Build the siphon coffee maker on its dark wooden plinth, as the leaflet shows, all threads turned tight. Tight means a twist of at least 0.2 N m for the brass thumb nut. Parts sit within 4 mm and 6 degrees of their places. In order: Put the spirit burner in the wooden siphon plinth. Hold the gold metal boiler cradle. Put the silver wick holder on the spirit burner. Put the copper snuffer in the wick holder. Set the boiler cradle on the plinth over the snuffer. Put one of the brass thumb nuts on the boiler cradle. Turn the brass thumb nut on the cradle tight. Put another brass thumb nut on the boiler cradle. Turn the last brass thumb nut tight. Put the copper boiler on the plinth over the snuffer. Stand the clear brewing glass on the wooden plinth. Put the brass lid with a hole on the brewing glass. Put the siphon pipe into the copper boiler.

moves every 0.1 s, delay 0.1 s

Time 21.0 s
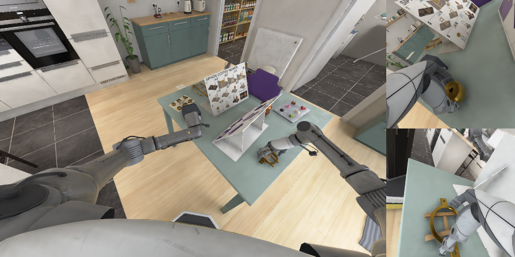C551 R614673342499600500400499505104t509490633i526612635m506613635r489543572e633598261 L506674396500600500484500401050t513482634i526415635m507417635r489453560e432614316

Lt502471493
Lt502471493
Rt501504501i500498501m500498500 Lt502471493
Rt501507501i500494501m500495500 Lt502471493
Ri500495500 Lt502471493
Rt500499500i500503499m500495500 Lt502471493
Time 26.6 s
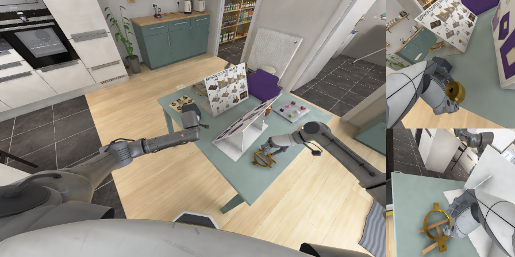C551 R607659338500600500403500525034t515526634i525576636m507576635r489543572e639593251 L503658382500600500484500401050t513482634i526415635m507417635r489453560e420614313

R492500496500512500500t498489500i500511500m500511500 Lt501471493
R495499497500508500500t498489499i500511500m500511500 Lt501471493
Rt498489499i500511500m500511500 Lt501471493
Rt498489500i500510500m500511500 Lt501471493
R499499499t498489500i500510500m500511500 Lt501471493
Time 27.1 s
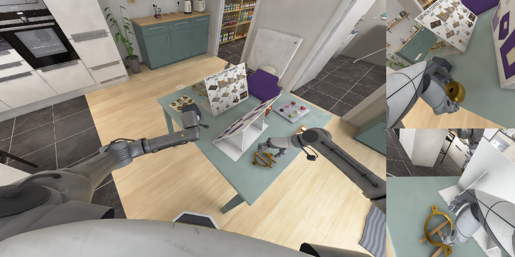C551 R604659337500600500408500540069t512509634i526594636m507594635r489543572e640595245 L503658382500600500484500401050t513482634i526415635m507417635r489453560e421614313

Rt498489500i500510500m500511500 Lt500471493
Rt498490500i500511500m500510500 Lt500471493
Rt498490499m500510500 Lt500471493
Ri500506499 Lt500471493
Lt500471493
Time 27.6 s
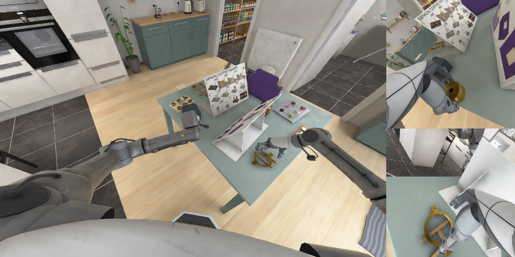C551 R604659337500600500408500540103t509491633i526610636m507611635r489543572e640595245 L503658382500600500484500401050t513482634i526415635m507417635r489453560e421614313

R499500499 Lt500471493
R499505499 Lt500471493
R498512499501500500500 Lt500471493
R498518499 Lt500471493
R498521499 Lt500471493
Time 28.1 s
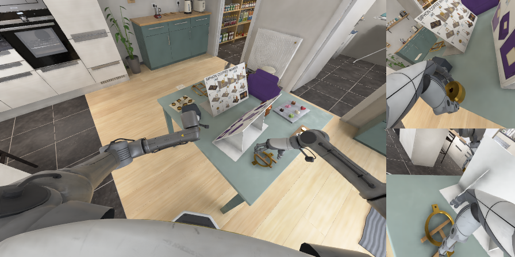C551 R604663337499600500408499540104t509490633i526613635m507613635r489543572e639596245 L503658382500600500484500401050t513482634i526415635m507417635r489453560e421614313

R498521500 Lt500471493
R499519500 Lt500471493
R499516499 Lt500471493
R499512498 Lt500471493
R499507499 Lt500471493
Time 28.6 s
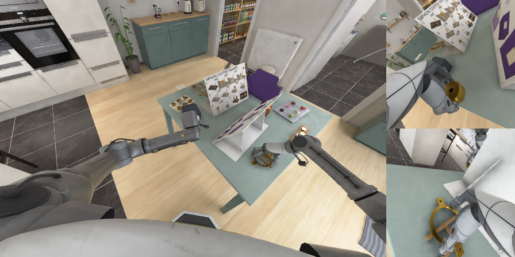C551 R604674337499600500408499540104t509490633i526613635m507613635r489543572e635601246 L503658382500600500484500401050t513482634i526415635m507417635r489453560e421614313

Lt500471493
Lt500471493
Rt500503501i500499500m500499500 Lt500471493
Rt501507501i500495501m500495500 Lt500471493
Rt501506500i500495500 Lt500471493
Rt500499500i500496500m500495500 Lt500471493
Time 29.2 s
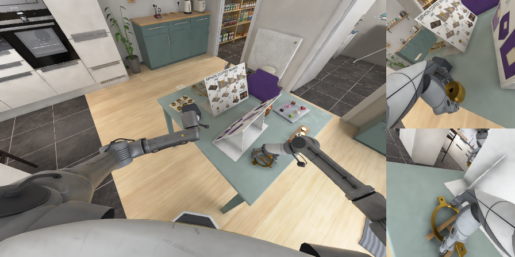C551 R604675338500600501408499540101t509493634i526610635m507610635r489543572e635602246 L503658382500600500484500401050t513482634i526415635m507417635r489453560e421614313

Rt500507502i500496501r500500499 Lt500471493
Rt500520504i499493503m500493501r500500497 Lt500471493
Rt501531503i499490503m500489501 Lt500471493
Rt501528503i499488502r500500497 Lt500471493
Rt500525502i499486502m500486500r500500497 Lt500471493
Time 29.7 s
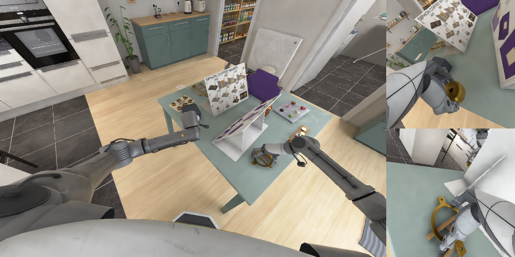C551 R604675338500600501408499540098t510496635i526609636m507610635r489543569e635602246 L503658382500600500484500401050t513482634i526415635m507417635r489453560e421614313

Rt500524502r500500497 Lt500471493
Rt500525502r500500497 Lt500471493
R499498499t500526502r500501497 L499498498t500471493
R499492498t500526502r500501497 L498495493t500471493
R500485497t500526502i498488502r500501497 L496490486t500471493
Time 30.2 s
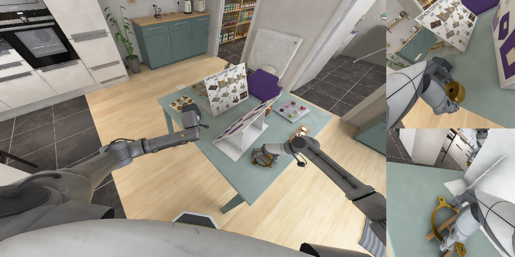C551 R604675337499600501408499540097t509495634i527608636m507609635r489544564e635602246 L503658381500600500484500401050t513482634i526415635m507417635r489453560e421614313

R502475490t500526502 L493482476t500471493
R504469482t500526502r500501498 L491476468t500471493
R505468476t500525502 L490471461t500471493
R506471474499500500500t500525502r500502499 L490470458500499500500t500471493e488502493
R505478479t500525502 L490470457t500471493e490501494
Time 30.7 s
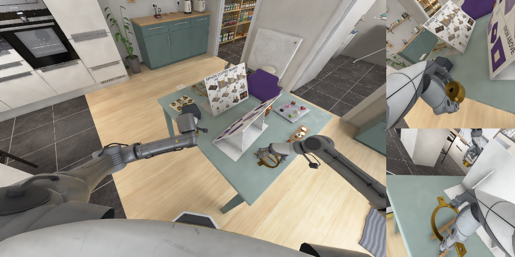C551 R606662330500600501408500540097t509495634i526608636m507609635r489546561e640595239 L499647366501600501484501401050t513482634i526416635m507417635r489453560e415616309

R503486487t500526502 L490471458t500471493e493502494
R500493494t500526502 L490475460t500471493e495503494
Rt500525502 L490479462t500471493
Rt500525502 L492488470t500471493
Rt500525502 L495496481t500471493
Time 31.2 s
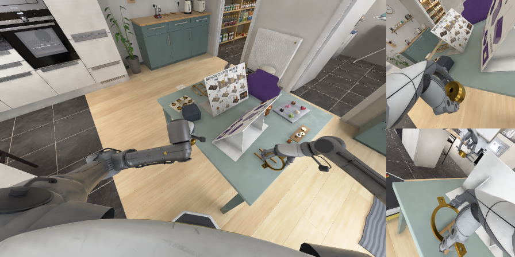C551 R607657325500600500408500540097t509495634i526608636m507609635r489547560e644590233 L494634346501600501485501401050t513482634i526416635m507417635r489453560e410618305

Rt500525502 L497500490t500471493
Rt500525502 Lt500471493
Rt500525502 Lt500471493
Rt500525502 Lt499471493
Rt500525502 Lt499471493
Rt500525502 Lt499471493
Rt500525502 Lt499471493
Rt499525502 Lt499471493
Rt499525502 L499499498t499471493
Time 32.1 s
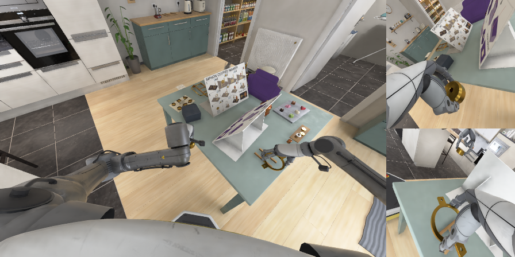C551 R607657325500600500408500540097t509495634i526608636m507609635r489547560e644590233 L494634342500600500485500401050t513482634i526416635m507417635r489453560e409619303

Rt499525502 Lt499471493
Rt499525502i498488502 Lt499471493
Rt499525502 Lt499471493
Rt499525502 Lt499471493 B499498500
Rt499525502 Lt499471493 B496490500
Rt499525502 L500499499t499471493 B492479500
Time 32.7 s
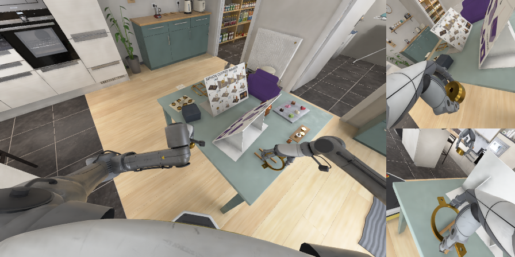C551 R607657325500600500408500540097t509495634i526608636m507609635r489547560e644590233 L494634342500600500485500401050t513482634i526416635m507417635r489453560e410620303

Rt499525502 Lt499471493 B488467500
Rt499525502 Lt499471493 B484457500
Rt499525502m501487500 Lt499471493 B481449499
Rt499525502 Lt499471493 B478443499
Rt499525502 Lt499471493 B477440500
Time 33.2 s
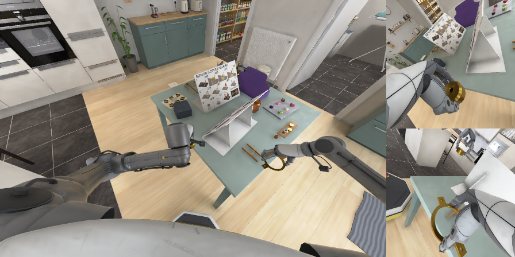C551 R607657325500600500408500540097t509495634i526608636m507609635r489547560e641590235 L494634342500600500485500401050t513482634i526416635m507417635r489453560e407620304

Rt499525502 Lt499471493 B477438500
Rt499525502 Lt499471493 B477440499
Rt499525502 Lt499471493 B478444499
Rt499525502 Lt499471493 B481450500
Rt499525502 Lt499471493 B484458500
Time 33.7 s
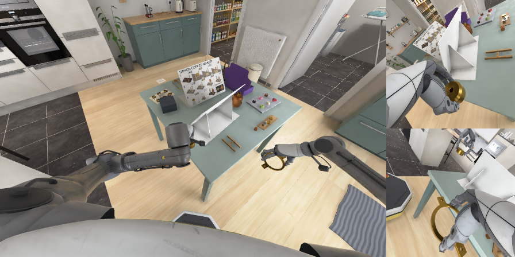C550 R607657326499600500408499540097t509495634i526608636m507609635r489547560e640590235 L493634342500600500485500401050t513482634i526416635m507417635r489453560e406620305

Rt499525502 Lt499471493 B488468500
Rt499525502 Lt499471493 B492479499
Rt499525502 Lt499471493
Rt499525502 Lt499471493 B500496501
Rt499525502 Lt499471493 B502495503
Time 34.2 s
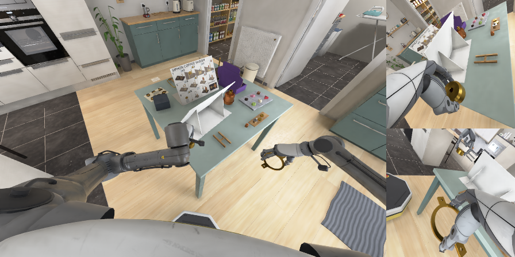C550 R606657326499600500408499540097t509495634i526608636m507609635r489547560e642590234 L493634343500600500485500401050t513482634i526416635m507417635r489453560e408619303

Rt499525502 Lt499471493 B503491504
Rt499525502 Lt499471493 B505487506
Rt499525502 Lt499471493 B506482508
R501499499t499525502 Lt499471493 B507478510
Rt499525502 Lt499471493 B508474511
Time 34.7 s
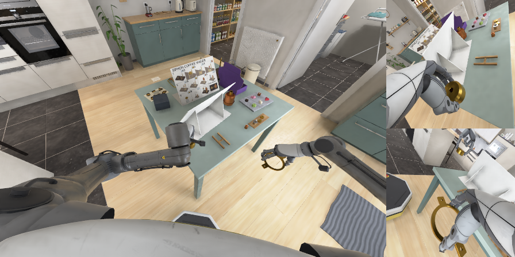C551 R607657325500600500408500540097t509495634i526608636m507609635r489547560e643590233 L494634342500600500485500401050t513482634i526416635m507417635r489453560e409620303

Rt499525502 Lt499471493 B509470512
Rt499525502m501487501 Lt499471493 B511467514
Rt499525502 Lt499471493 B512464516
Rt499525502 Lt499471493 B513460517
Rt499525502 Lt499471493 B514456519
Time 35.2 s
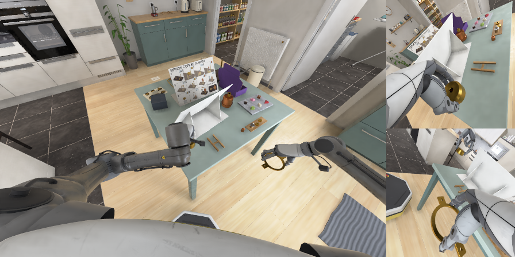C551 R607657325500600500408500540097t509495634i526608636m508609636r489547560e642590232 L494634342500600500485500401050t513482634i526416635m507417635r489453560e408620303

Rt499525502 Lt499471493 B516453520
Rt499525502 Lt499471493 B517450522
Rt499525502m500487500 Lt499471493 B517447523
Rt499525502 Lt499471493 B518445524
Rt499525502 Lt499471492 B519442525
